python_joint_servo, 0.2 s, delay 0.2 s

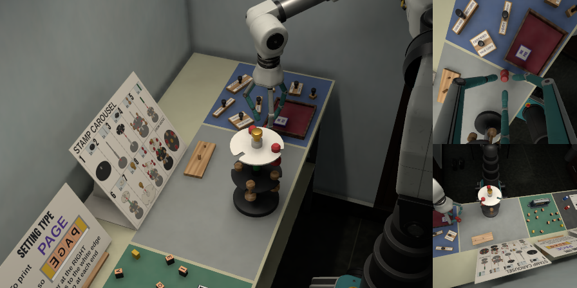R joints 83 66 -96 108 -100 76 45, 449 -282 86, 0 0 -100, -100 2 0, 40, tips 0 -27 200, 23 14 200, -23 13 199. Torso joints 307. Base. Camera 74 830 1140, 31 -64 -70, -91 -40 -4
arm.servo_j([1.449, 1.149, -1.682, 1.888, -1.742, 1.328, 0.780])
arm.gripper.move(0.040)
arm.move_thumb(0.000, -0.027, 0.200)
arm.move_index(0.023, 0.014, 0.200)
arm.move_middle(-0.023, 0.013, 0.199)
torso.move(0.307)
base.move(0.000, 0.000, 0.000)

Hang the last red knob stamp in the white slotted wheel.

arm.servo_j([1.437, 1.143, -1.686, 1.882, -1.754, 1.313, 0.783])
arm.gripper.move(0.035)
arm.move_thumb(0.000, -0.024, 0.199)
arm.move_index(0.020, 0.012, 0.199)
arm.move_middle(-0.021, 0.012, 0.199)
